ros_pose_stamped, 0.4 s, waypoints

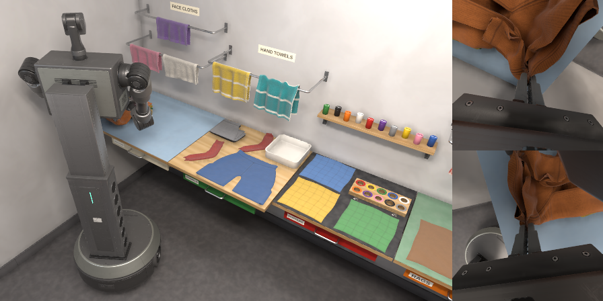R 466 53 861, 30 18 -94, 83 -53 17, 4. L 548 172 861, 21 9 -97, -92 34 -17, 5. Base. Camera -1497 -747 2112, 80 3 -60, 5 -100 3
right_pose: {position: {x: 0.4662, y: 0.0527, z: 0.8610}, orientation: {x: -0.856, y: -0.486, z: -0.176, w: 0.003}}
right_gripper: {position: 0.0040}
left_pose: {position: {x: 0.5481, y: 0.1718, z: 0.8607}, orientation: {x: -0.572, y: 0.812, z: -0.025, w: 0.115}}
left_gripper: {position: 0.0046}
base: {forward: 0.0000, left: 0.0000, turn_left: 0.000}

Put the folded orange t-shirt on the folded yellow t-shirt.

right_pose: {position: {x: 0.5112, y: 0.0223, z: 0.9205}, orientation: {x: -0.820, y: -0.537, z: -0.186, w: -0.068}}
right_gripper: {position: 0.0058}
left_pose: {position: {x: 0.5757, y: 0.1459, z: 0.9196}, orientation: {x: -0.605, y: 0.776, z: -0.074, w: 0.162}}
left_gripper: {position: 0.0000}
base: {forward: 0.0002, left: 0.0000, turn_left: 0.000}
